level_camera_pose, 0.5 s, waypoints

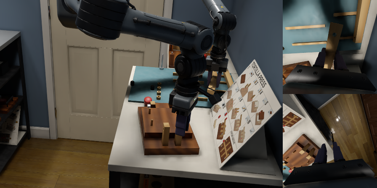R 153 556 891, 0 100 0, -42 0 -91, 24. L 365 651 1447, 0 100 0, 95 0 -31, 29. Base. Camera 759, 2 45 89, 100 -5 0
R538639473500600500458500409024 L591663612500600500595500469029 B500500500

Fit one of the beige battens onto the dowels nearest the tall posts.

L563657573500600500561500421000
